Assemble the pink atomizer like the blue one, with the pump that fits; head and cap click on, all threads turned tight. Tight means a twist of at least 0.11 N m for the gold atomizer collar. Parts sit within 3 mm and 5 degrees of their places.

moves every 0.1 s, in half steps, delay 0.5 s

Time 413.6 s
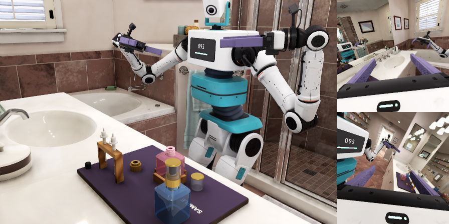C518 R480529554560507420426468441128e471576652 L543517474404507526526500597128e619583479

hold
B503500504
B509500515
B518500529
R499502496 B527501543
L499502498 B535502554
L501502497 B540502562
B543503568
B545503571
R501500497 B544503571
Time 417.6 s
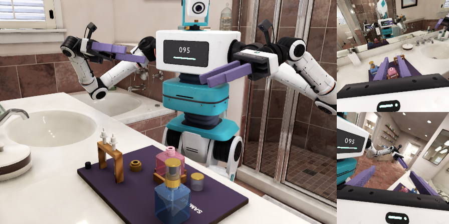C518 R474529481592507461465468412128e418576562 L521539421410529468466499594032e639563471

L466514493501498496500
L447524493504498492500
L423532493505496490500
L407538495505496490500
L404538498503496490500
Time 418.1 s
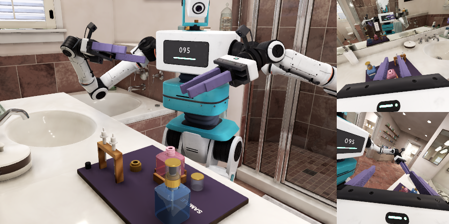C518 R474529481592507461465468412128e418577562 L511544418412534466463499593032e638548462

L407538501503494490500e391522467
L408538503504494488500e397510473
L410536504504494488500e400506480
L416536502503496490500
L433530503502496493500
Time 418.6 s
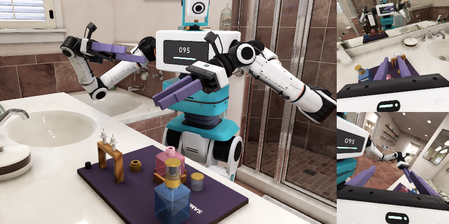C518 R474529481592507461465468412128e418576562 L493552416416541465461498592032e614562450

L454520501502496495500
L477510500
hold
hold
hold
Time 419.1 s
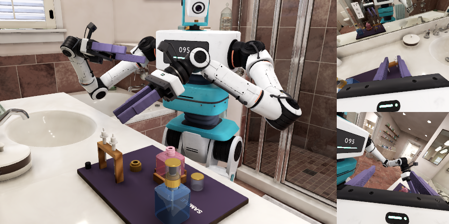C518 R474529481592507461465468412128e418576562 L466563417423551463457500590032e585566443

hold
hold
hold
L489512493
L479524488
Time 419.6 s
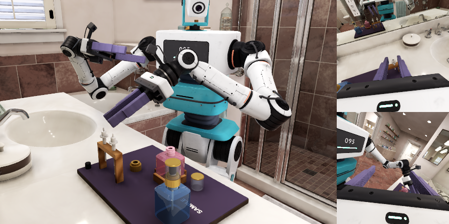C518 R474529481592507461465468412128e418576562 L462565418424553462455500589032e578566443

L477528489
L482526491500500500468
L490516495
hold
L498502501
hold
L500500500
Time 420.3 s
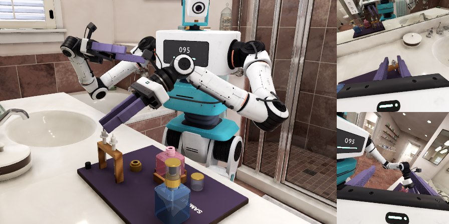C518 R474529481592507461465468412128e418576562 L459568416424553462455500589032e576568444

hold
hold
hold
L500476500
L500450500
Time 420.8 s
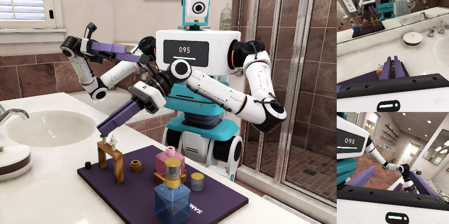C518 R474529481592507461465468412128e418576562 L457571415424553462455500589011e575568444

L500432500
L506430498
L535444492500498500500
L569462484500496500500
L593482480500494500500
L602496477500494500500
L604500476500494500500
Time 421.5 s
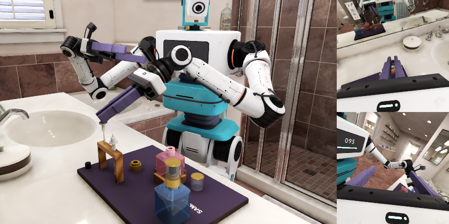C518 R474529481592507461465468412128e418576562 L457560415424553462455500589011e573564442

L605500478502496499500
L594500479502496499500
L579502483500496500500
L551508488
L527512493499498498500
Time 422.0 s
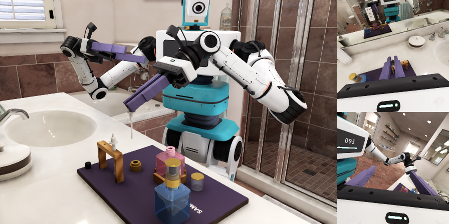C518 R474529481592507461465468412128e418576562 L476552411426553459452500588011e587560441

L511508496
hold
hold
hold
hold
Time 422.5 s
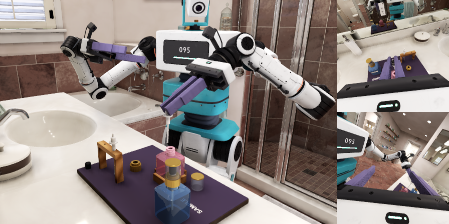C518 R474529481592507461465468412128e418576562 L499553406427553456449500586011e610559446

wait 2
L500524500
L500550500
L502562499
L502562499
L500554500
L500542500
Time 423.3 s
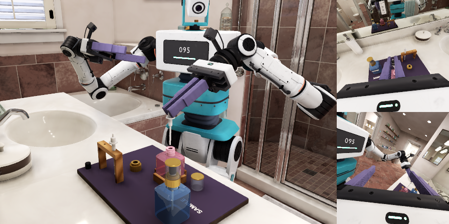C518 R474529481592507461465468412128e418576562 L500554405428553456448501585011e611559447

L500532500
L500524500
L500516500
hold
hold
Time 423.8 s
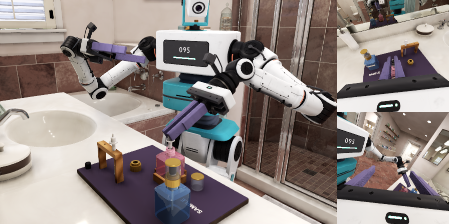C518 R474529481592507461465468412128e418576562 L500570405428553456448501585011e616564451

L500502500502500499521
hold
hold
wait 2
L500500500
L500486500
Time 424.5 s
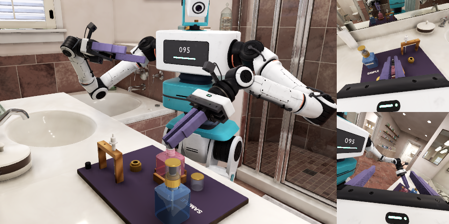C518 R474529481592507461465468412128e418576562 L500574405428553456448500585011e617566453

L498462501
L489456504502500495518
L474472511509502482500
L463492515513506472500
L456508520516508469500
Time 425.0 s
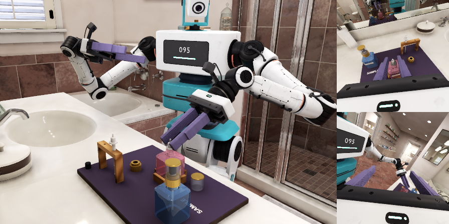C518 R474529481592507461465468412128e418576562 L500575405428553456448500585032e617566453

L457522522516508467500
L457536524516506467500
L465542521516506467500
L476538515516508467500
L483534512514508467500
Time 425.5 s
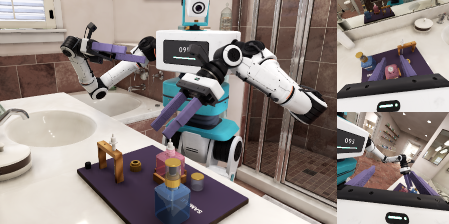C518 R474529481592507461465468412128e418576562 L495567407434564461450501587050e604562445

L486534514514506467500
L484536514516506467500
L483538512516506469500
L483542512515506469500
L483542512515506469500
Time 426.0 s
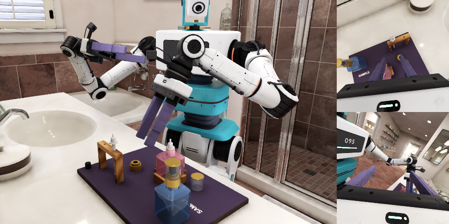C518 R474529481592507461465468412128e418576562 L485577413458588478458503591050e579555439

L484536510512506474500
L490526508508504480500
L495516504504502488500
hold
hold
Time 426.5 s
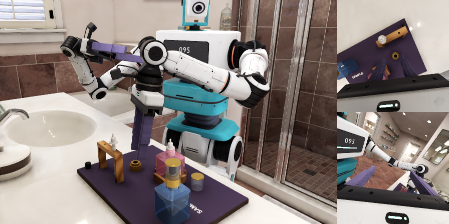C518 R474529481592507461465468412128e418576562 L481587416484598493464501593050e559548440

hold
hold
hold
hold
hold
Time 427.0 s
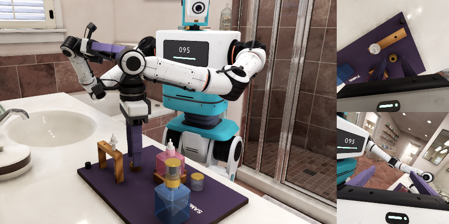C518 R474529481592507461465468412128e418576562 L478593418500600501467500594050e546544444

L501512502
L501524502
L501528502
L500524500500500500460
L500516500500500500460
L500506500500500500460
L500502500500500500463
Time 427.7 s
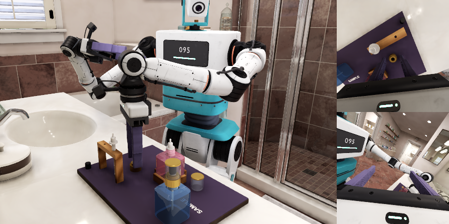C518 R474529481592507461465468412128e418576562 L478595419500600500467500594050e546545444

hold
hold
hold
hold
L500480500
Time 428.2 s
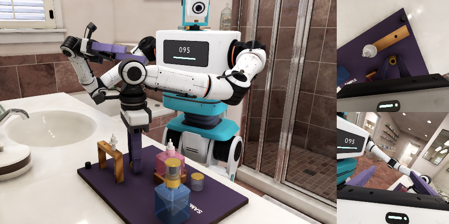C518 R474529481592507461465468412128e418576562 L478599419500600500467500594031e547547444

L500456500
L500430500e497450492
L504418499500502500500e505432490
L518416491500506500500e514428486
Re499498503 L531424485500512500500e527434486
L545440478502522499500e540444486
L556454472502530499500e552456486
L563462467500534500500e556458484
